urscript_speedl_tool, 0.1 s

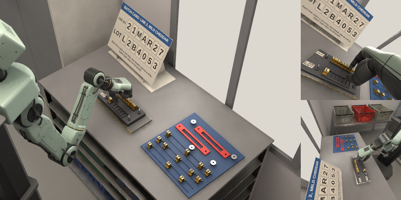R -145 1353 1268, 2 100 2, 82 -3 58, 8, tips 20 37 149, 21 75 150, 8 52 89, -13 48 80. Camera 2249, 0 73 68, 100 0 0

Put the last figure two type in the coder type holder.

speedl(in_tool([-0.237, 0.061, -0.007, 0.00, 0.00, 0.00]), a=5)
rq_move(240)
set_thumb([0.000, 0.000, 0.000])
set_index([0.000, 0.000, 0.000])
set_middle([0.000, 0.000, 0.000])
set_ring([0.000, 0.000, 0.000])
